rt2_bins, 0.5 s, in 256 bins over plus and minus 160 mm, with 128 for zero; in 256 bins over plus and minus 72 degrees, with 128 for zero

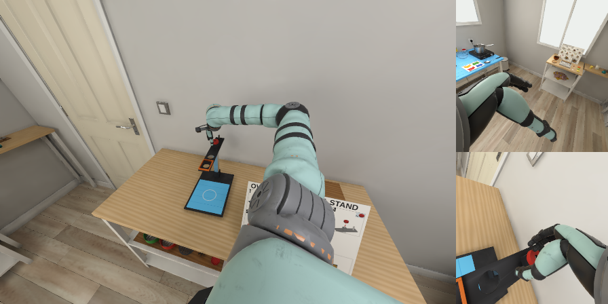R 439 -602 296, -1 1 -100, 73 -69 -1, 44, tips 13 11 105, 18 68 105, 3 67 105. L 433 301 602, 64 -40 -65, -43 -89 13, 81, tips 13 10 103, 18 -89 104, 3 -89 105. Base. Head -60 37. Camera 36 -77 723, 40 -69 -60, -87 -50 0

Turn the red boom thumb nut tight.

0 128 102 112 127 128 142 122 128 130 128 128 126 128 128 126 128 128 128 128 128 128 128 0 128 128 128 128 128 128 128 128 128 128 128 128 128 128
